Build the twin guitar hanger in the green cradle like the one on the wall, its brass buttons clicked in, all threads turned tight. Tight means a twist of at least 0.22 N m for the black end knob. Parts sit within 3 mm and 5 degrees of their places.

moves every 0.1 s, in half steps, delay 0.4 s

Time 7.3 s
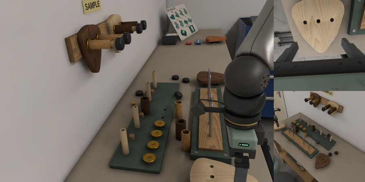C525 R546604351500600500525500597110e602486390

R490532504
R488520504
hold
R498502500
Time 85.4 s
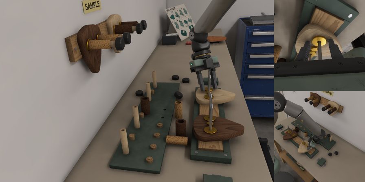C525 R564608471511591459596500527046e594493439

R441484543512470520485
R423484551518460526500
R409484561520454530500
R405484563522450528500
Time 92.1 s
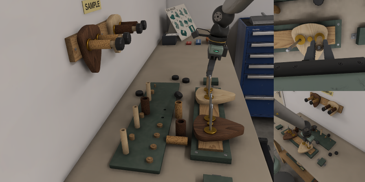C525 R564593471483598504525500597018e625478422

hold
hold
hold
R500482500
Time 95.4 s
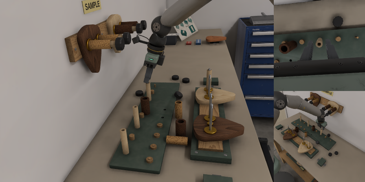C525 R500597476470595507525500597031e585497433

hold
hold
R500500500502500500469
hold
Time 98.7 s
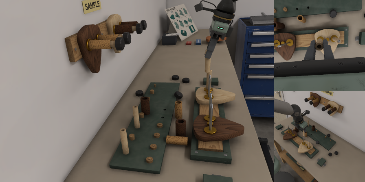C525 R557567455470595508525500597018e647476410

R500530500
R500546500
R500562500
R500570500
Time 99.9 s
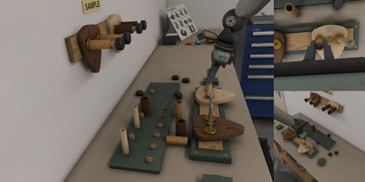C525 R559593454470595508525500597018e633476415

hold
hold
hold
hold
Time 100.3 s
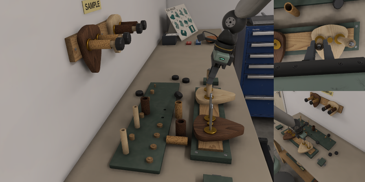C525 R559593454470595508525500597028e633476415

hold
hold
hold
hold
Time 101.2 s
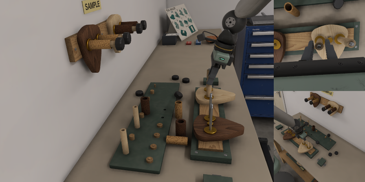C525 R559592454470595508525499597028e635476414

R444486479500500500503
R422500471
R410506465
R405512463
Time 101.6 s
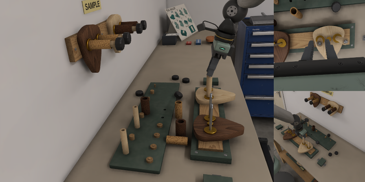C525 R558583454470595508525499597028e640475412

R405514463
R407514463
R406514465
R406514465
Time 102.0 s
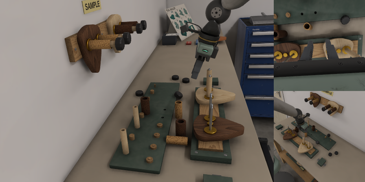C525 R538584446471595508525499597031e625477415

R407514463
R407516463
R407516463500500502500
R410514465
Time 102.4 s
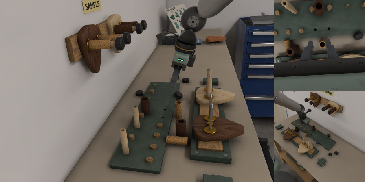C525 R517587438471595508526499597031e608482416

R418512469
R438510477
R462508485
R482502494
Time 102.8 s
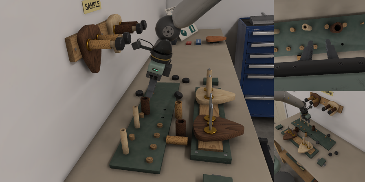C525 R499590430470595508526500597031e595487415

hold
hold
hold
R500520498
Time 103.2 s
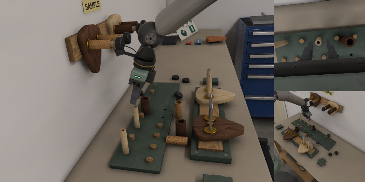C525 R487592426470595508526499597031e584494413

R500540498
R500544498
R500536500
R502530500498500500500
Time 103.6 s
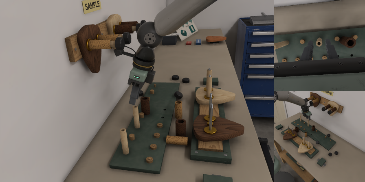C525 R487593426470595508525500597031e584495413

R500526500
R500514500
hold
hold
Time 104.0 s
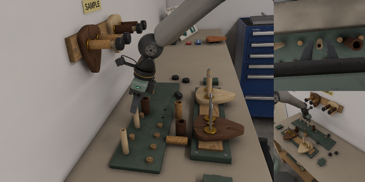C525 R487601425470595508525500597031e581497413

R500500500500500500469
hold
hold
hold
hold
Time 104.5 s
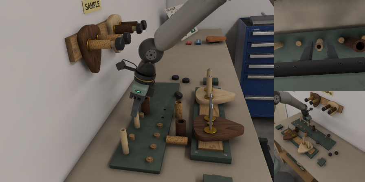C525 R487604425470595507525500597031e579498414

hold
R500480500
R504460500
R526454496
R550460493
R572458489
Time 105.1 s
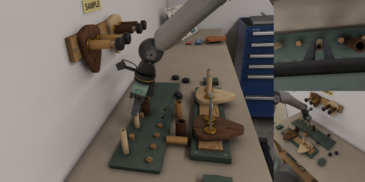C525 R487604425470595507525500597018e580498413

R584454487500500500500
R590450485
R590452485500500500500
R590452485
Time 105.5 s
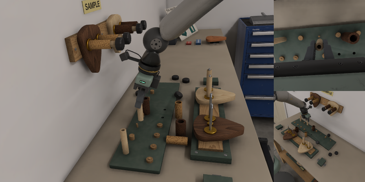C525 R495594424470595507525501597018e591489412

R590452485
R590452485
R588454485
R586456487
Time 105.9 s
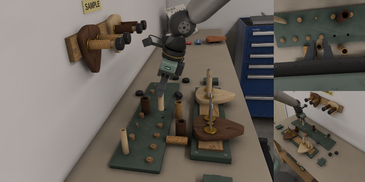C525 R514583421468595508525501597018e613480411

R580462487
R562474489
R540486493500500496500
R518494498
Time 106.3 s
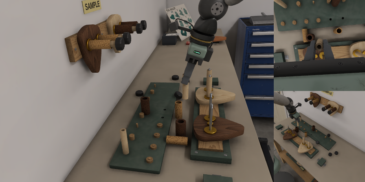C525 R534573418468595508525501597018e636476411

R506498500
hold
hold
R508510498
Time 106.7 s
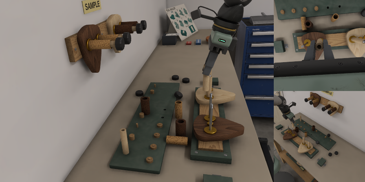C525 R546568416470595508525500597018e647476411

R518518494
R514518496502500500500
R504518498
R500532500500500498500
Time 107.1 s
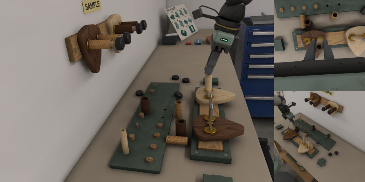C525 R547568416470595508525500597018e647476411

R500546500
R500560500
R500570500
R500566500
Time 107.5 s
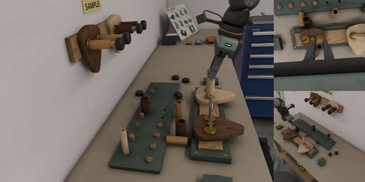C525 R549572416470595508525499597018e646476410

R500556500
R500538500
R500520500
hold
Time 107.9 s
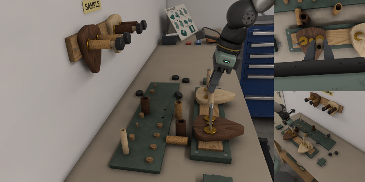C525 R549586416471595508525499597018e637476410

hold
hold
R500500500500500500510
hold
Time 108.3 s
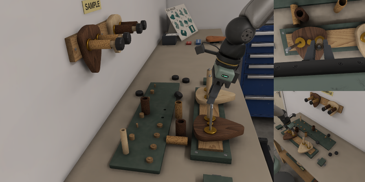C525 R549593416471595508525499597018e632476410

hold
hold
hold
hold
R500482500
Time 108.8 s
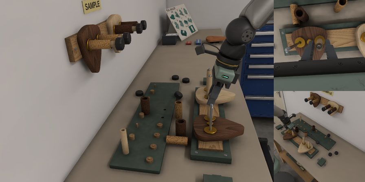C525 R549593416471595508525499597028e632476410

R500464500
R500454500
R494454500
R472470492
R446488483500500498503
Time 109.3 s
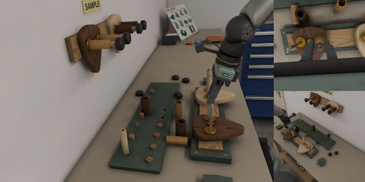C525 R549589416471595508526500597028e636476410

R424502475500500494500
R412506471498498496500
R406512469498498496500
R408514469498500496500
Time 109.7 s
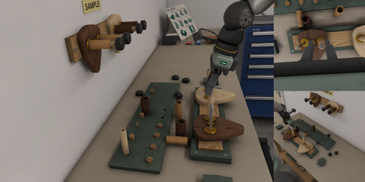C525 R543583414471595508525499597031e634476410

R408514469498500496500
R408514469498500496500
R406516469498500496500
R408516469498500496500e416544481
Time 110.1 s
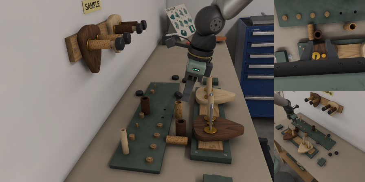C525 R523585407475597507525499597031e613480409

R408514469
R408514469498500498500
R414514471498500496500
R422514475498500496500
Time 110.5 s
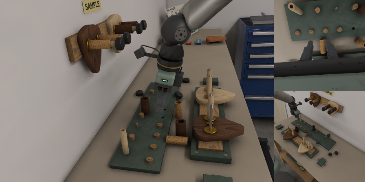C525 R502588400479598506525500597031e594488406

R442510479
R462508487500500500500
R482504494
hold
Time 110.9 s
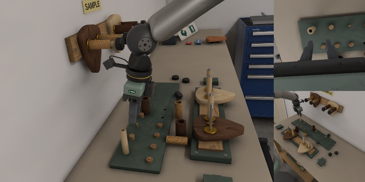C525 R484591393483598505525500597031e577501403

hold
hold
R500518500
R498536500
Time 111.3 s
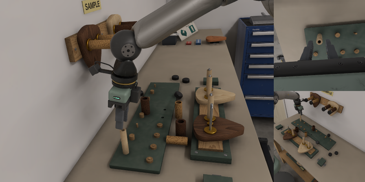C525 R478592392483598505525500597031e573505401

R498542500
R500536500
R502528500
R500524500
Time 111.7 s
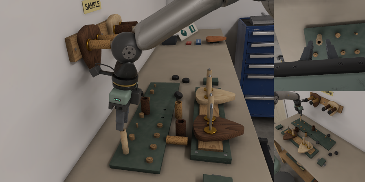C525 R478596392483598505525500597031e572506401

R500514500
hold
hold
R500500500498500500469
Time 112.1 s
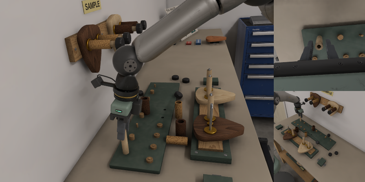C525 R478603392483598505525500597031e570508401

hold
hold
hold
hold
hold
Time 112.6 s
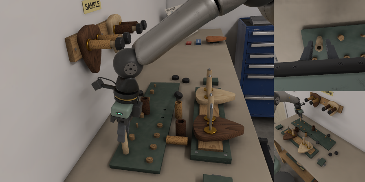C525 R478604392483598504525501597018e570508401

R500480500
R504460500
R528454502
R556460507
R578456509
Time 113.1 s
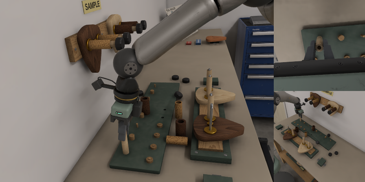C525 R478602392483598504525501597018e570508401

R590452511
R596452511
R596452511
R596452511500500500500
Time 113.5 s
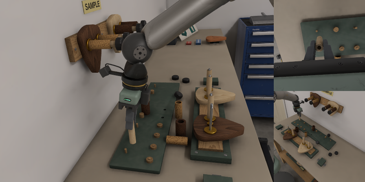C525 R489592393482598504525501597018e581497403

R596452511
R596452511
R596452511
R594456509
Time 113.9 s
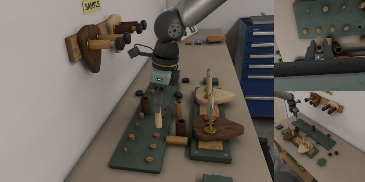C525 R510582396482598504525501597018e602484405

R586462509
R566472507
R546484505500500496500
R522494502
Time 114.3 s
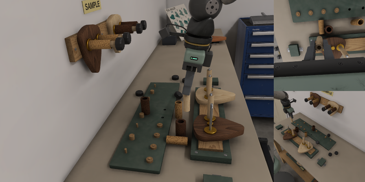C525 R532571398481598504525501597018e624477408

hold
hold
hold
R508510498
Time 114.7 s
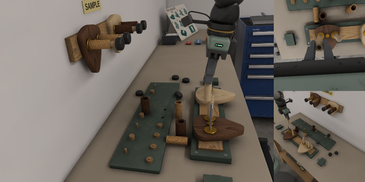C525 R542567399483598504525501597018e635476409

R516518496
R514518498
R504518500
R500532500
R500548500
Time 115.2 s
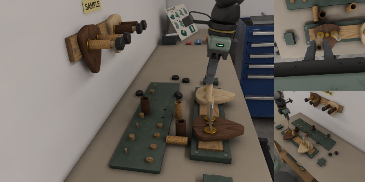C525 R544569399483598504525501597018e636476409

R500562500
R500570500
R500566500
R500556500
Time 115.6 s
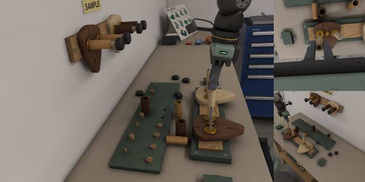C525 R545575399483598504525501597018e633476409

R500538500
R500520500
hold
hold
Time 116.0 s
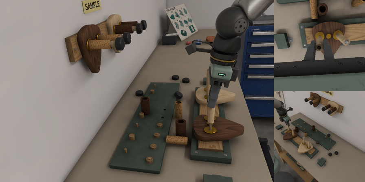C525 R545589399483598504525501597018e625477408

R500500500
R500500500500500500510
hold
hold
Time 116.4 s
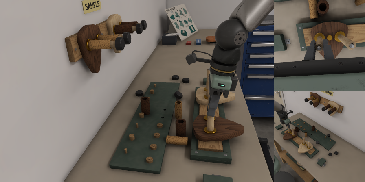C525 R545593399483598504525501597018e623477408

hold
R500482500
R500464500
R500456500
R496458502
